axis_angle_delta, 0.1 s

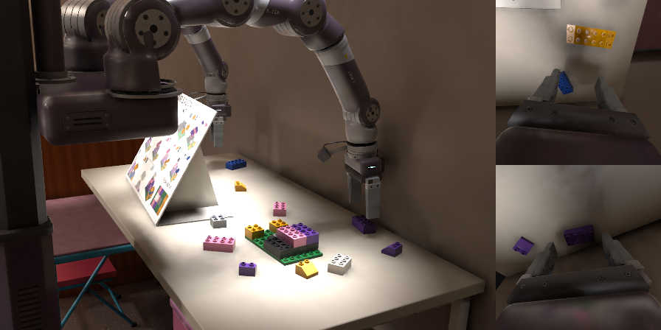R 578 -189 59, 10 -2 -99, 28 96 1, 86. L 510 452 86, 0 0 -100, 29 96 0, 67. Base. Camera -232 -1086 481, 47 84 -27, 88 -48 2

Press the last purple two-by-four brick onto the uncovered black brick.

right position: 0.0 0.0 0.0
left position: -2.7 4.6 -0.7; rotation: 0.12 0.03 0.99 3.9
base: 0.0 0.0 0.0
